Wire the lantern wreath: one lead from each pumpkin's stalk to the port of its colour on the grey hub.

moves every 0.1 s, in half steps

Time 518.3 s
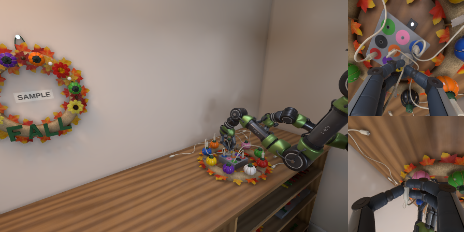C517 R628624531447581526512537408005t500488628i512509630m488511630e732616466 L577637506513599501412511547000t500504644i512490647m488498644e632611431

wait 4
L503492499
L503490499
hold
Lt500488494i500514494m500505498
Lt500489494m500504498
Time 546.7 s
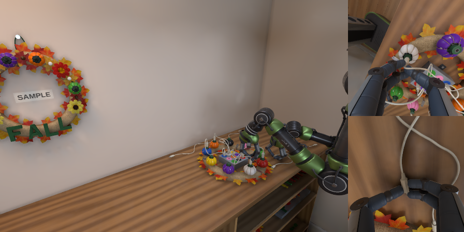C517 R651658506498600503551503414005t500488627i512511629m488509629e742618461 L590625458518598504413514546000t500505643i512491647m488501643e650618404

hold
hold
R507480499 Lt500482490i500520490m500508496
R511456500 Lt500496497i500507495m500495500
R516426502 Lt500513502i500492499m500481504
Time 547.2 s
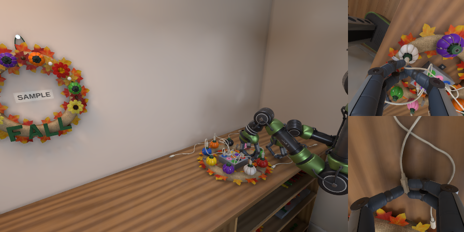C517 R652654506498600503551503414005t500488627i512511630m488509629e742618461 L590625458518598504413514546000t500505643i512491646m488498643e650618404

R518408503 L501492498t500519503i500486500m500478504
R523392503 L499468502t500521503i500485500
R527384503 L497440507t500511501i500491500
R529376503497502503500 L488414519501498503500t500503500i500497500m500496500
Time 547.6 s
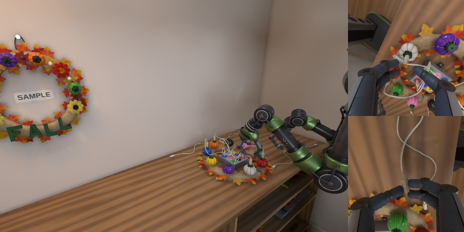C517 R656638507498600503551504414005t500488627i512511630m488509629e740618462 L590620459518598504413514546030t500525645i512477646m488478647e648618406

R533370503493504506500 L481400531503496508500
R535368504487506510500 L472396547504490517500
R538366503483510515500 L467400558504484528500
R540366503476512520500 L467414558504482536500
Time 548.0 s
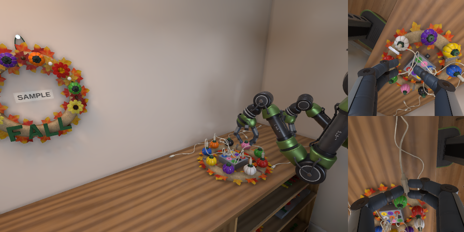C517 R660617508491600496547501412005t500488627i512511630m488509629e735617465 L585604466508599506409505542030t500524645i512477646m488477647e636615416

R541370506474514526500 L471430555502482542500
R532380511476514531500 L476446548501486546500
R520394519482514538500 L478456543497490549500
R504404532485512541500 L482466538496492550500
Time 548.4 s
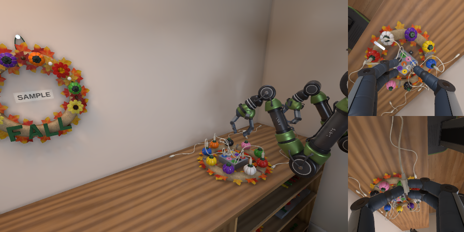C517 R664601509476596486541497409005t500488627i512511630m488509629e728615472 L580596473487599506407486535030t500524645i512477646m488477646e635613424

R491412544486512544500 L484470534494494552500
R489416552484512543500 L484474532492496551500
R495418554482512542500 L485478531490498550500
R506420552481512542500 L486480529490500550500
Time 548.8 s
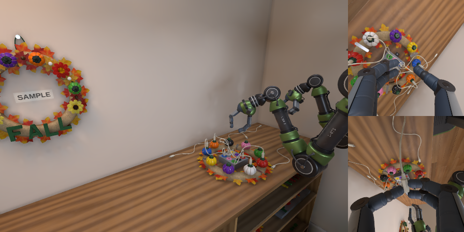C517 R662585517451585480535498406005t500488627i512511630m488509629e725613480 L576592479458591501415460534030t500524645i512477646m488477646e640614424

R518420551479512541500t500507497i500491496 L488482528490502550500
R529420545475512539500 L489484526490502550500
R538418540473510539500 L489486526490504550500
R546414534471510538500 L488486523490504550500
